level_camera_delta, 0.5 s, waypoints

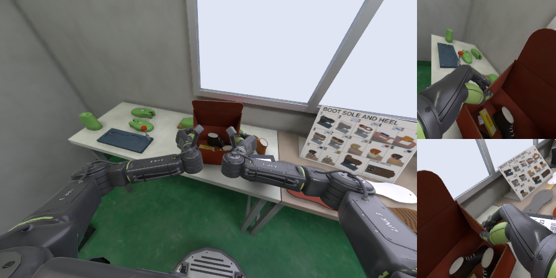R 140 433 456, -17 45 87, 97 -8 23, 0, tips 16 36 125, 25 52 126, 6 49 124, -10 43 56, -22 42 51. L -69 435 482, 37 45 81, 89 9 -45, 0, tips 18 -40 125, 25 -57 127, 6 -52 124, -10 -43 56, -22 -42 51. Base. Camera 609, 0 70 71, 100 0 0

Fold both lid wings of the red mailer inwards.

R505518495502498499500t498519493i496488496m500499500r500499501l500500500 L494518497502502500500t498484494i496515494m500504498r500500500l501501501
